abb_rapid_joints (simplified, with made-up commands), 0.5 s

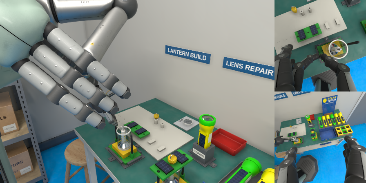R joints 115 78 -78 142 -70 11 -142, 457 -206 484, 53 43 -73, 60 -80 -4, 126, tips 0 -75 145, 23 74 147, 0 74 147, -23 74 147. L joints 98 22 -138 140 -76 -44 -41, 361 237 133, 37 21 -90, 35 -93 -7, 3, tips 0 11 145, 23 -81 144, 0 -9 147, -23 -80 145. Torso joints 840. Base. Camera 569 -463 587, -14 90 -41, 99 14 -2
T_ROB_R: MoveAbsJ [114.9,77.8,-77.6,141.5,-69.7,11.0,-142.3], v10, fine, tool0;
T_ROB_R: g_MoveTo 126.1;
T_ROB_R: Set_thumb [0.0,-75.3,145.1];
T_ROB_R: Set_index [23.0,73.6,146.7];
T_ROB_R: Set_middle [0.0,73.6,146.7];
T_ROB_R: Set_ring [-23.0,73.6,146.7];
T_ROB_L: MoveAbsJ [97.7,22.4,-138.4,139.6,-75.8,-43.7,-41.4], v10, fine, tool0;
T_ROB_L: g_MoveTo 2.6;
T_ROB_L: Set_thumb [0.0,11.0,144.8];
T_ROB_L: Set_index [23.0,-80.6,144.3];
T_ROB_L: Set_middle [0.0,-9.2,146.6];
T_ROB_L: Set_ring [-23.0,-80.1,144.5];
Set_torso [840.0];
Set_base [0.0,0.0,0.0];

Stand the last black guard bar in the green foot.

T_ROB_L: MoveAbsJ [95.9,22.4,-139.0,137.8,-74.9,-45.2,-42.8], v30, fine, tool0;
T_ROB_L: g_MoveTo 0.0;
T_ROB_L: Set_thumb [0.0,1.5,141.0];
T_ROB_L: Set_index [23.0,-80.2,144.4];
T_ROB_L: Set_middle [0.0,5.8,140.0];
T_ROB_L: Set_ring [-23.0,-79.8,144.7];
Set_base [0.1,-0.1,0.0];
